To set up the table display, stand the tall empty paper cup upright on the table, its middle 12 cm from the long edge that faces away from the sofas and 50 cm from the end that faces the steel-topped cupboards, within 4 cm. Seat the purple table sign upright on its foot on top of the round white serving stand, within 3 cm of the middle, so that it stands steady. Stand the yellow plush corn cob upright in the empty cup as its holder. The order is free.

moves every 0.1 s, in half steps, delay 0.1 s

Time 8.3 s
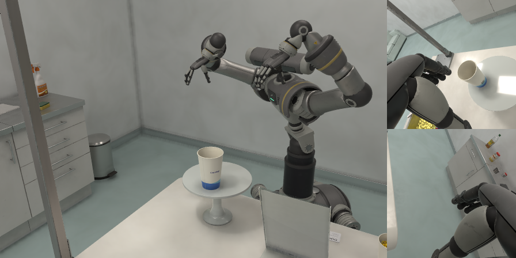C522 R500614662500600500402500481081t513490603i518589604m503590605r489590602l476588586e519609736 L562592570500600500598500519081t513510603i518411604m503411605r489410602l476412586e639604565

hold
L485510496503496500500t500497501i500503501m500504500r500504500l500503501
L466528487506490502500t500493501i500507501m500507500r500507500l500505503
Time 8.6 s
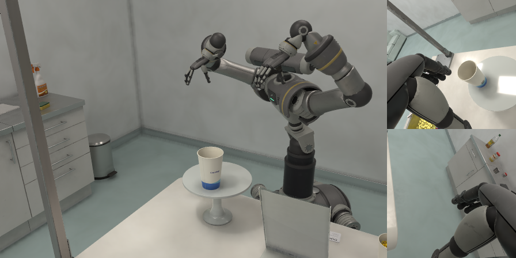C522 R500614662500600500402500481081t513490603i518589604m503590605r489590602l476588586e519609736 L562592570500600500598500519081t513510603i518411604m503411605r489410602l476412586e639604565

L444546479509484502500t500490501i500510501m500510500r500510500l500507504
L428556473512480502500t500489500i500510500m500511500r500510500l500506503
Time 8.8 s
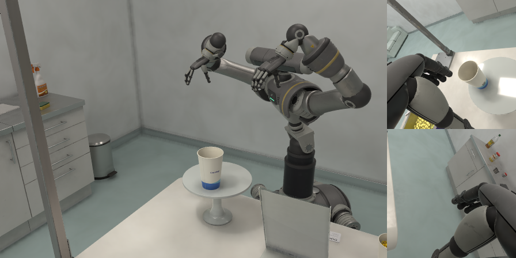C522 R500614662500600500402500481081t513490603i518589604m503590605r489590602l476588586e519609736 L557596568499600503597500524077t513505605i518417606m503416605r490415602l476416588e638605565

L422560471513478503500t500489500i500510500m500511500r500511500l500507503
L422562471512476505500t500489500i500510500m500511500r500511500l500507502
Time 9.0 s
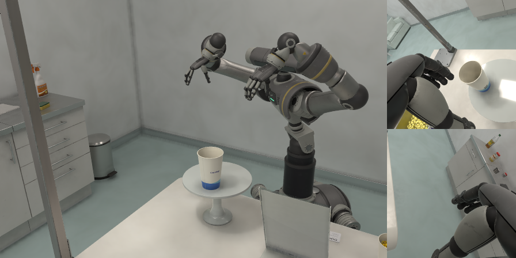C522 R500614662500600500402500481081t513490603i518589604m503590605r489590602l476588586e519609736 L548603565498600508595499532063t513499605i518423605m503423605r490422602l477420590e636605564

L422562471512476505500t500495500i500502500m500501500r500506500l500507502
L421562472512476505500t501481498i500509499m500505499r500506500l500508501
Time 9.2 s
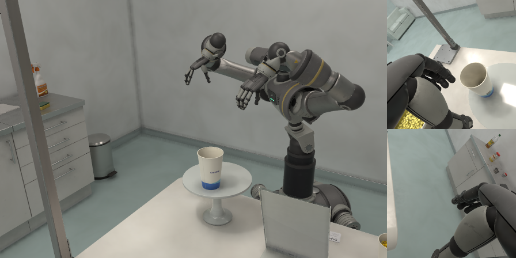C522 R500614662500600500402500481081t513490603i518589604m503590605r489590602l476588586e519609736 L540610562496599512591499540050t513492605i518429606m503429605r490429602l477425591e632606563

L420562471512476505500t500498500i500501500m500502500r500501500l500503500
L421562470513476506500t500499500i500504500m500505500r500503500l500503500
